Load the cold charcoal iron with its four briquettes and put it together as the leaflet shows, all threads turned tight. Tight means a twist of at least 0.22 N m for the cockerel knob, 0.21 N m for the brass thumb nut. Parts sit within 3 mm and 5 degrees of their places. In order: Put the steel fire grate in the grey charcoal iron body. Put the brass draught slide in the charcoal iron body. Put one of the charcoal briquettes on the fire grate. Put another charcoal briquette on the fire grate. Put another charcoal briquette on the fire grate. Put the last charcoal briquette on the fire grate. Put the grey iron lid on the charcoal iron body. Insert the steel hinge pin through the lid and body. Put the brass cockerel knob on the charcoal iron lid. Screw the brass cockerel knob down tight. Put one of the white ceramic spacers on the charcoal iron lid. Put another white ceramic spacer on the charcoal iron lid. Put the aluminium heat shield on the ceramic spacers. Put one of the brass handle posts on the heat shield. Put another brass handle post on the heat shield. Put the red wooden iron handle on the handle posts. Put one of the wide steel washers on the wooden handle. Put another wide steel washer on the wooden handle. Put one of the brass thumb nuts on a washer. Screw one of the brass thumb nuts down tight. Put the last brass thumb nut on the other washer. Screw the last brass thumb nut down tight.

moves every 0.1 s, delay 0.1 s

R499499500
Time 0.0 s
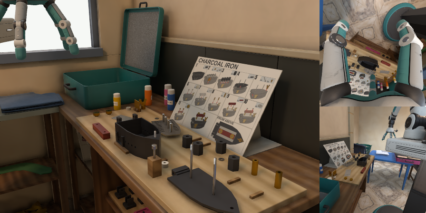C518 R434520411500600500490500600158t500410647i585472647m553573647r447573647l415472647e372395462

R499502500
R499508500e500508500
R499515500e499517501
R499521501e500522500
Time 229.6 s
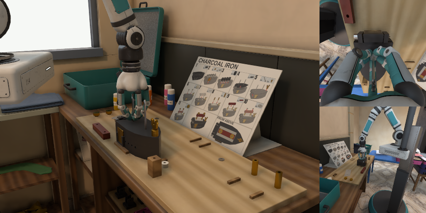C518 R478584485500600500591500458016t500486647i515495646m510514646r490514647l486496646e439431457

R498500499m491489492r510491493
hold
R499499499
Rt500505498i494503497m496494497r505495497l505501498
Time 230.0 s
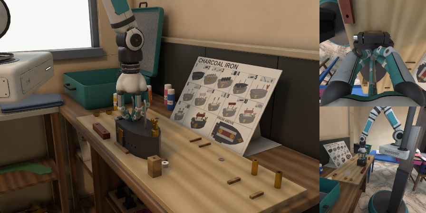C518 R478584485500600501591500458016t500486647i515495646m510514646r490514647l486496646e439431457

Rt500499500i499500500m500500501r500499500l501500500
Ri501500500m500501500r499500500l499500500
Rm500500499r500500499
Rt500500499i501500499m500500499r500501499l499500499
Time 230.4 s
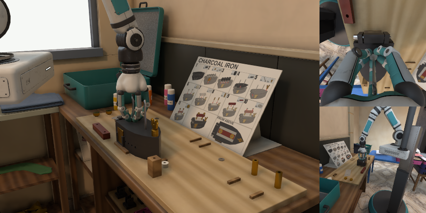C518 R478584485500600501591500458020t500485647i517494647m511516647r489515647l484495647e439431457

Rt500499499m501501499
Rt500495500i505499500m503504500r498504500l496498500
Rt500490500i508498500m506507500r495507500l492497500
Rt500492500m504505500r496505500l493497500
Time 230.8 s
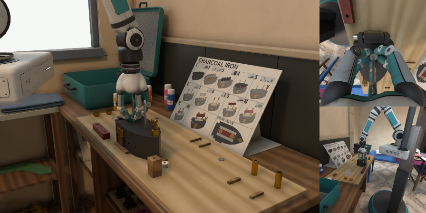C518 R478584485500600501591500458029t500479647i521494646m514519646r487518647l481494646e439431457

Ri503499500m502502500r498502500
Rm499499500
hold
hold
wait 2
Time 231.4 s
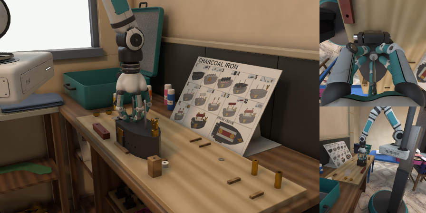C518 R478584485500600501591500458035t500475647i524493646m515520646r485521647l476492646e439431457

hold
R499490499t500496500i504498500m502503500r498503500l496499500
R499479499t500493500i507497500m504506500r496506500l493498500
R499464499t500490500i510497500m506508500r494508500l490497500
R500451498500499500500
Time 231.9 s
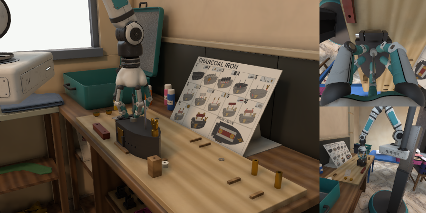C518 R478575485500600501591500458047t500468647i530490646m518525646r482525647l470491646e433426453

R502446494500494500500
R506449489500487500500
R512466479500475500500
R517485471499464500500
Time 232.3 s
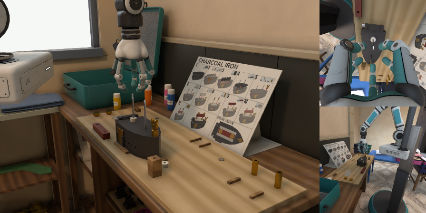C518 R480556482501600501596500473055t500464647i534489646m521529646r479529647l466489646e422420444

R518496469499460500500
R517498472500460500500
R516499474500459500500
R514499475499459499500
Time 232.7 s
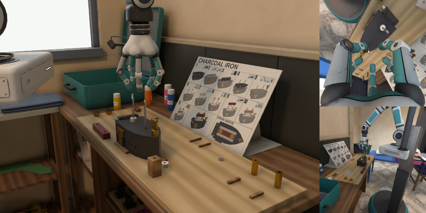C518 R489554468500600501592500540056t500464647i534489646m521529646r479529647l466489646e423419438

R513500476499459499500
R513501477499459500500
R513502477500460500500
R513503477500460499500
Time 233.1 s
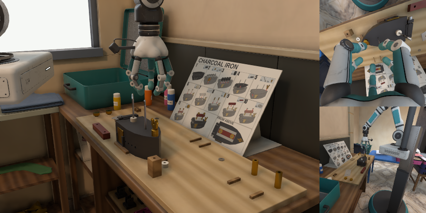C518 R495554458499600501551500586056t500464647i534489646m521529646r479529647l466489646e426420436

R512505477500459499500
R512508478499459499500
R513510477499459499500
R514512476500459500500
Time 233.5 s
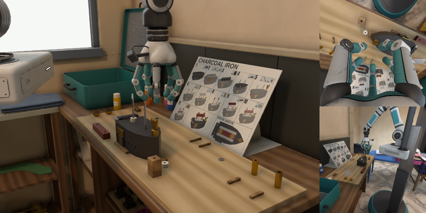C518 R500558449500600500499500600056t500464647i534489646m521529646r479529647l466489646e430421434

R514515475500460500500
R514520475500461499500
R511531479500466499500
R508543485500474499500
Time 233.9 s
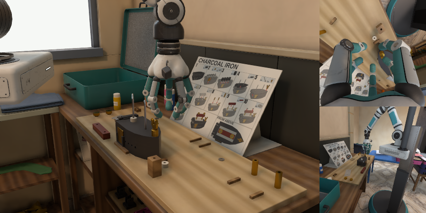C518 R507568438499600501438499578056t500464647i534489646m521529646r479529647l466489646e443427431

R503551492499486499500
R500551497
R499538500
R498523500
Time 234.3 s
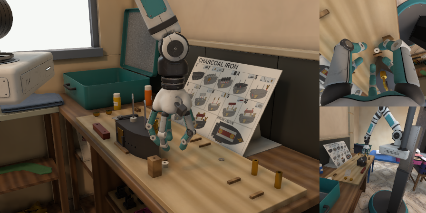C518 R508589436499600500429500570056t500464647i534489646m521529646r479529647l466489646e458438432

R498510500
hold
hold
hold
hold
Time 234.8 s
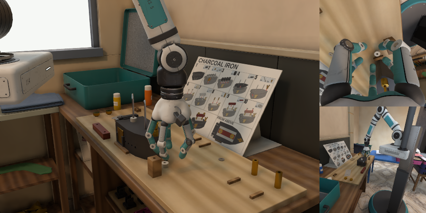C518 R508592436500600500429500570056t500464647i534489646m521529646r479529647l466489646e459440432

hold
R499507499
R499514499
R500519499
R500520499
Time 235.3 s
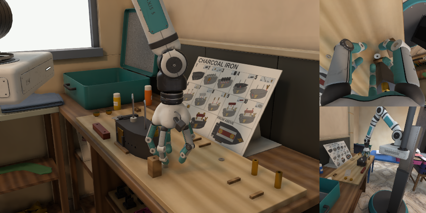C518 R508597436500600500429500570056t500464647i534489646m521529646r479529647l466489646e463444432

R499517499
R499511500
R499505500
R499501499
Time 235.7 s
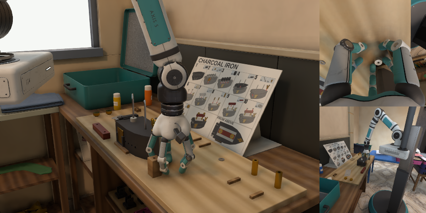C518 R508603436500600500429500570056t500464647i534489646m521529646r479529647l466489646e466447433

hold
hold
Rt500502500i499500500m499499500r501499500l501500500
Rt500505500i496501500m497496500r503496500l504501500
Rt500508500i493502500m495494500r505493500l508502500
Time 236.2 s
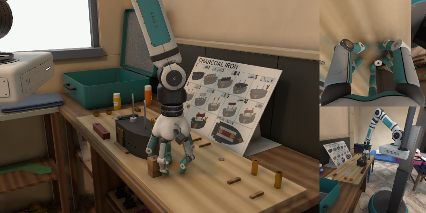C518 R508603436500600500429500570052t500466647i533489646m520528646r480528647l467489646e466448433

Rt500510500i490503500m494492500r506491500l510503500
Rt500505500i494502500m497496500r503496500l504501500
Rt500504500i496501500m500501500r501500500l504502500
Rt500501499i499500499m498498498r503498498l502501499
